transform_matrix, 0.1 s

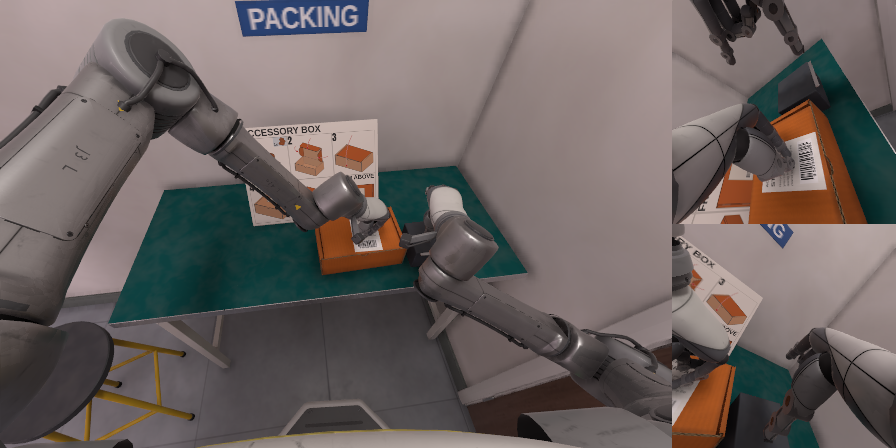R 551 -249 196, 45 -11 -89, 86 -20 46, 72, tips 9 -10 133, 17 110 135, 6 47 80, -11 43 71. L 577 -116 98, 15 9 -98, -43 90 2, 0, tips 17 -43 134, 18 -58 135, 6 -47 80, -11 -44 71. Base. Head -3 50. Camera 130 -5 674, 64 -3 -77, -5 -100 0
right matrix: 0.228 0.863 0.451 0.551 0.974 -0.200 -0.110 -0.249 -0.005 0.464 -0.886 0.196; gripper: 0.072; thumb: 0.009 -0.010 0.133; index: 0.017 0.110 0.135; middle: 0.006 0.047 0.080; ring: -0.011 0.043 0.071
left matrix: -0.892 -0.425 0.151 0.577 -0.416 0.905 0.089 -0.116 -0.174 0.017 -0.985 0.098; gripper: 0.000; thumb: 0.017 -0.043 0.134; index: 0.018 -0.058 0.135; middle: 0.006 -0.047 0.080; ring: -0.011 -0.044 0.071
base: 0.000 0.000 0.000
head: -0.051 0.872

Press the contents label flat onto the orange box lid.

right matrix: 0.228 0.863 0.450 0.551 0.974 -0.200 -0.109 -0.249 -0.005 0.463 -0.886 0.196; thumb: 0.009 -0.010 0.134; index: 0.017 0.112 0.134
left matrix: -0.872 -0.464 0.154 0.600 -0.454 0.885 0.097 -0.114 -0.182 0.014 -0.983 0.095; thumb: 0.018 -0.046 0.134; index: 0.018 -0.056 0.136
head: -0.054 0.873
